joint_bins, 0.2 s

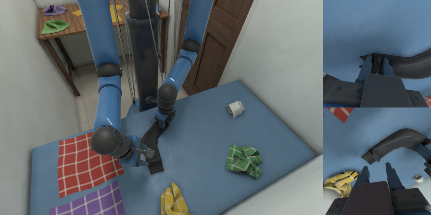R joints 10 14 89 26 -105 113, 516 -197 850, 1 42 -91, -90 40 18, 43. L joints -44 4 89 1 -93 72, 358 -52 766, 0 -1 -100, 48 -88 1, 28. Torso joints 699. Base. Camera 736 -228 1444, -56 23 -79, 35 93 2

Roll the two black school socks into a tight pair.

128 128 128 128 128 128 117 127 128 128 127 128 129 68 128 128 128 128
